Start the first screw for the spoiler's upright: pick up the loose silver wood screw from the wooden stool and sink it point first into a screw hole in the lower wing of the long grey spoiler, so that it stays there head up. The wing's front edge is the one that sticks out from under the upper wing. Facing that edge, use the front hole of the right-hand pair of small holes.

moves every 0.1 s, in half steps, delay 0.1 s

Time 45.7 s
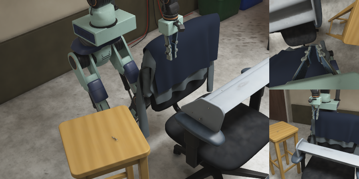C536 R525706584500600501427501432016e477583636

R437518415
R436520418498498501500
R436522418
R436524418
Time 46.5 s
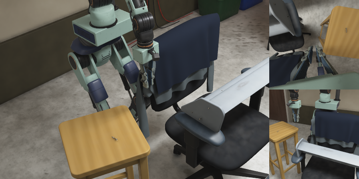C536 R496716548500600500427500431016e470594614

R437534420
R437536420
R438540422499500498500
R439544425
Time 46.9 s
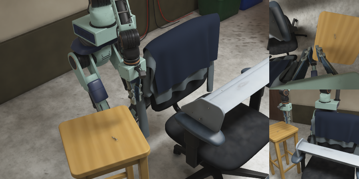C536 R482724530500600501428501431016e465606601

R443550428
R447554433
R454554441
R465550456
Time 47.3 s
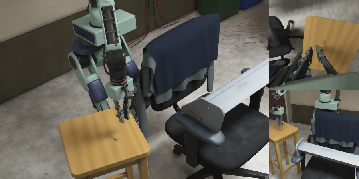C536 R470735516500600501428501431016e459621590

R479540470
R488530481
R494518492
hold
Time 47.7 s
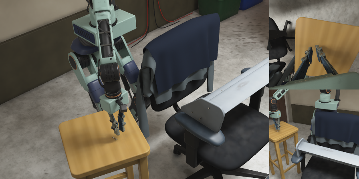C536 R467742511500600501428501431016e458629587

hold
hold
hold
hold
R499504498500498500500
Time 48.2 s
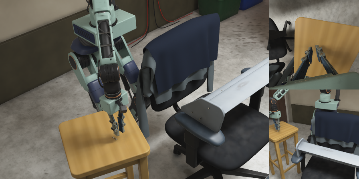C536 R466742511500600500428500431016e458628587

R497508497
R494510496498498501500
R492510497
R493510499500498500500
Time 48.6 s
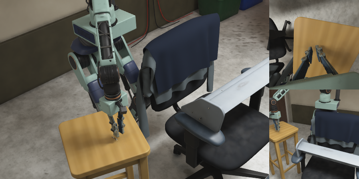C536 R466744511500600499429500429016e457630586

R495510498
R495508498
R495510498500498500500
R494510496
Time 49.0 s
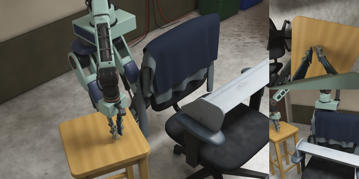C536 R465746510500600500430500429016e457631586

R494510496
R495508498498498501500
R495508498
R499508498
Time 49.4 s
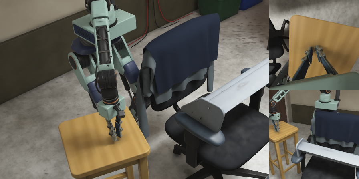C536 R463748510500600499431499428016e456633585

R501508497
R502508499
R502506499
R501506497
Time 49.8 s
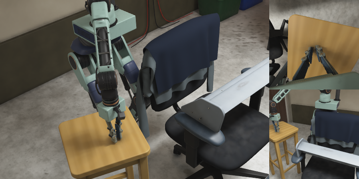C536 R463750509500600499431499428016e456634585

R501506497
R502508499
R500500500
hold
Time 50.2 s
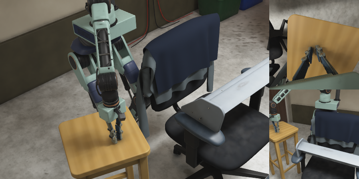C536 R463751509500600499431499428016e456635584

hold
hold
hold
hold
R500502500
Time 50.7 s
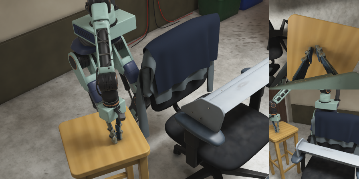C536 R463751509500600499431499428016e456635584

R500506500
hold
R500506500500500500492
R500506500500500500492
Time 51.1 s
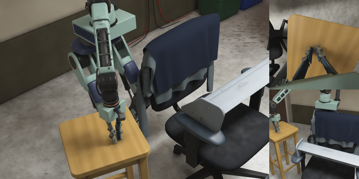C536 R463751509500600499431499428016e456635584

R500506500500500500492
hold
hold
hold
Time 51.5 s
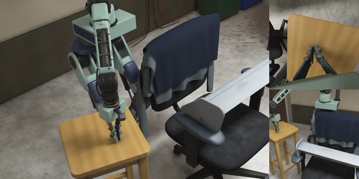C536 R463751509500600499431499428007e456635584

hold
hold
hold
hold
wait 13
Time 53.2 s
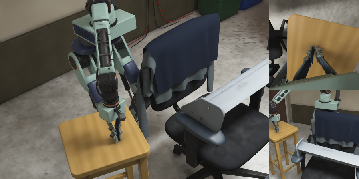C536 R463751509500600499431499428007e456635584

hold
hold
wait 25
R500502500
R500496500
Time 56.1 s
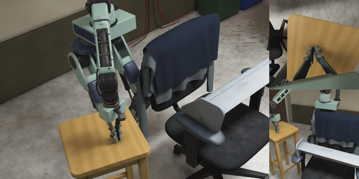C536 R463751509500600499431499428007e456635584

R500490500
R500490500
hold
R500500500
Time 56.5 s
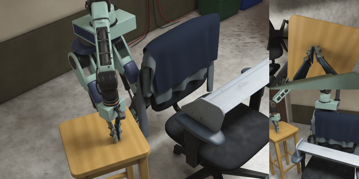C536 R463749509500600499431499428007e456634585

hold
R500500500500494500500
R500500500500470500500
R500500500500440500500
R500500500500420500500
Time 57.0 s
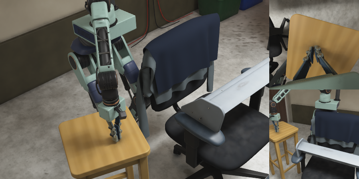C536 R463749509500600499444499417007e455634584

R500500500500410500500
R502500499499406498500
R500500500499404498500
R500500500500404500500
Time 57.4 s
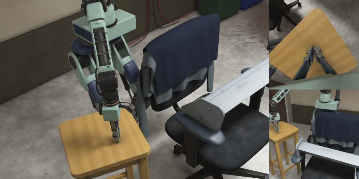C536 R464749509501600499509499400007e449635584

R500500500500406500500
R500500500499414498500
R500500500497428499500
R500506500498458501500
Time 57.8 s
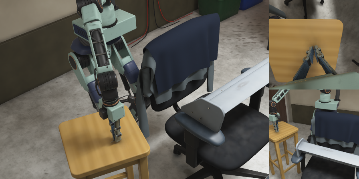C536 R463749509501600500570499428007e445636584

R500508500500488500500
hold
R500502500500500500519
hold
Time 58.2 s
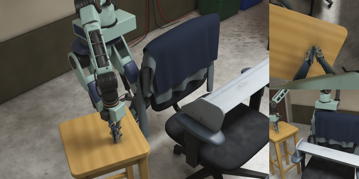C536 R463750509501600500577499437007e445637583

hold
hold
R500500500
R501494502493500505500
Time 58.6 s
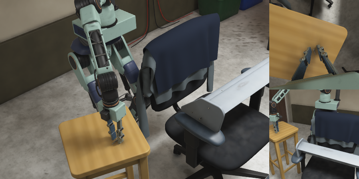C536 R463750509500600500578499437026e445637583

R501486502487500510500
R502484504481500516500
R502488504475502523500
R504492505473502524500
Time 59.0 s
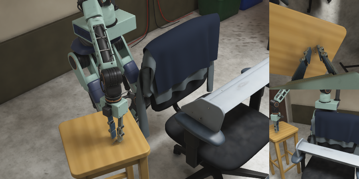C536 R464748509491599488578499437026e453626587

R502492504473500524500
R499494503473500524500
R502496504471500525500
R501500502471500525500
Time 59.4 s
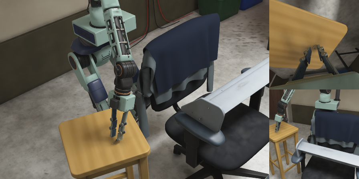C536 R464746510474591468577499437026e473620594

R500502500473502524500
R498504501477502522500
R499504498478500520500
R499504498481500516500
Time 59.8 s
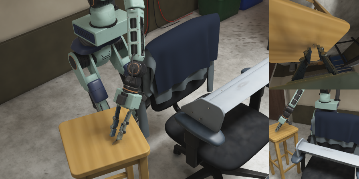C536 R464747510461578452577500437026e497628603

R500502500486500512500
hold
R499500498
hold
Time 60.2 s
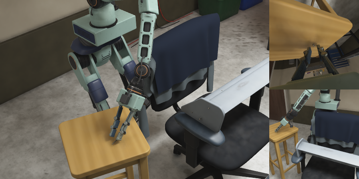C536 R464747510456571445577500437026e505633607

hold
hold
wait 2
R500502500501498502490
R500504500501496502500
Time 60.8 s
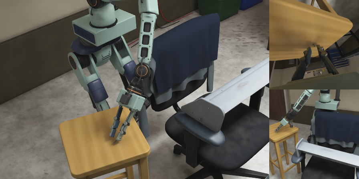C536 R464747510455571445577500437026e505633607

R499506498498494501500
R497506499498494501500
R497508499500496500500
R497508499
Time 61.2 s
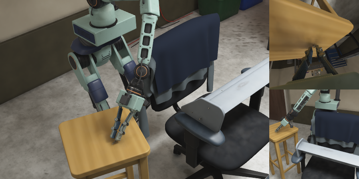C536 R464749510457570443580500440016e507636608

R497508499
R499506498
R498506496
R500500500
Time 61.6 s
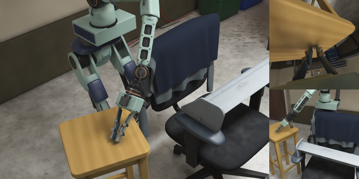C536 R464750510457570443580500440016e507637608

hold
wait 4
R499502498
R499506498
hold
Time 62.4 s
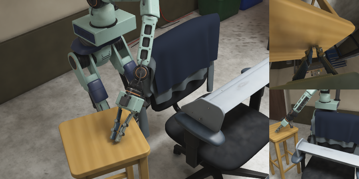C536 R464750510457570443580500440016e507637608

R500506500500498500492
R500506500500498500492
R502506499500500500486
hold
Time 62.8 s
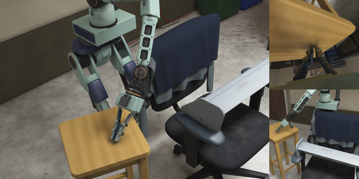C536 R464750509458570443581501441008e508637608

hold
hold
R500502500
R500496500
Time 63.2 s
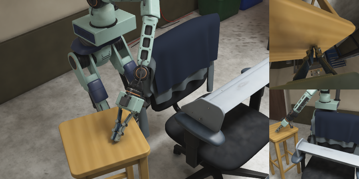C536 R464750509457570443580501441007e508637608

R500486500
R500474500
R500472500
R500482500
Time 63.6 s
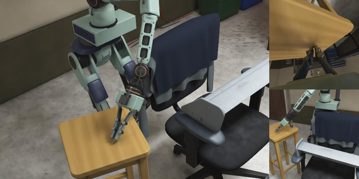C536 R464746510457570443581500441007e507633609

hold
hold
hold
R509484507501500497500
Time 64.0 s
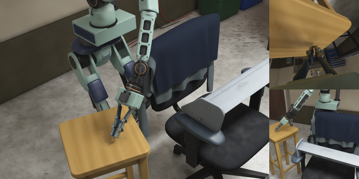C536 R464745509457570443580501441007e506632609

R519466516502502495500
R531450522505508487500
R538444525509514479500
R548438532513518473500
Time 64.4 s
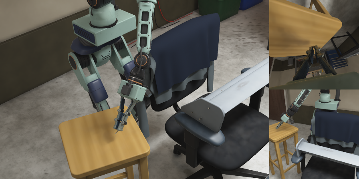C536 R470735514461576447577495436007e499618610

R557434539514518471500
R564436541514518471500
R570440545515520468500
R574446548515520468500
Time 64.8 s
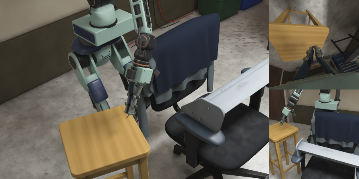C536 R484721523473587460565485425007e483601613

R577452551513518469500
R582458553513518469500
R583462555514520471500
R588466557516520470500
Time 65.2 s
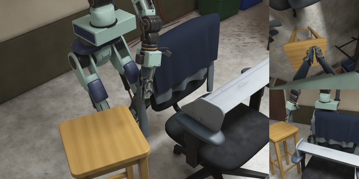C536 R499713533487594469551480417007e477594617

R589472559515518468500
R591478558513518469500
R591482558514518471500
R591488558514518471500
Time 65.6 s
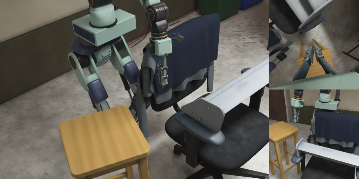C536 R521706547508598480532479408007e474589622

R591494558513518469500
R591498558513518469500
R591504558513518469500
R591510558511518469500
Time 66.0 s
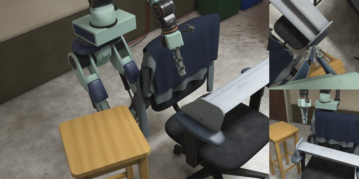C536 R541706560528595487514482403007e473589623

R589516559513520469500
R588522557513518469500
R585528554513518469500
R581536551513518469500
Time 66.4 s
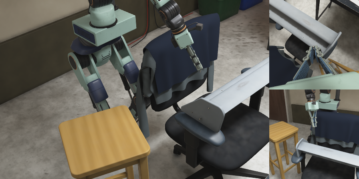C536 R560710573547588490497491400007e474591619

R578542548511518469500
R574544543509516475500
R569546541507512480500
R556544531504506488500
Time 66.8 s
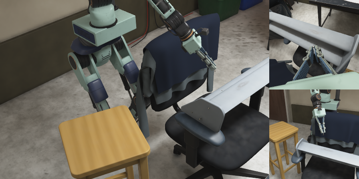C536 R577720583561578490485499401007e476602608

R544538523
R530526516
R517518510
hold
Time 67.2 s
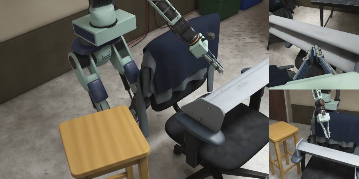C536 R584726586563577490484500401007e481608606

R503504501
hold
R500500500
hold
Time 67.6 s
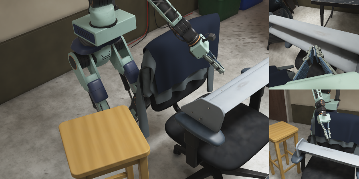C536 R584727587563577490484500401007e482608605

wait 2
R500514500
R497532499
R497552499
R496560500
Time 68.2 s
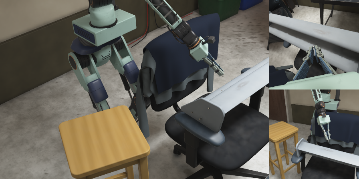C536 R584731586563577490484500401007e482611604

R496558500
R495550498e494548470
R495536498
R497524499
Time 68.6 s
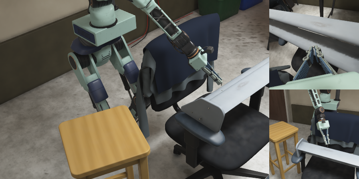C536 R583744586563577490484500401007e482624596

hold
R500504500
hold
hold
hold
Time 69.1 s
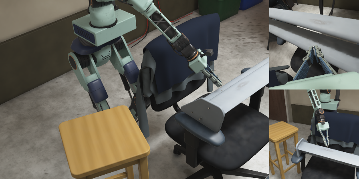C536 R583746586563577490484500401007e482625595

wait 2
R500502500
R501506502
R501508502
R501508502
R500508500
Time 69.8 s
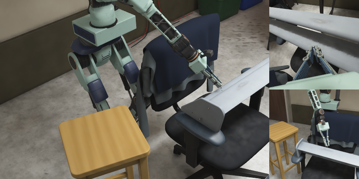C536 R583747586563577490484500401007e482626595

R502508499
R502508499
R504506500
R506504500
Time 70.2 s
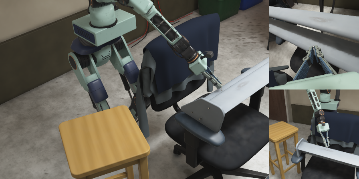C536 R583749586563577490484500401007e482628594

R508504499
R506504500
R503504501
R500504500
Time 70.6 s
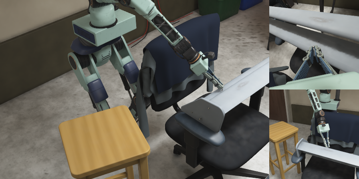C536 R585750586563577490484500401007e484629595

R496504502
R494502502
R493502503
R493502503
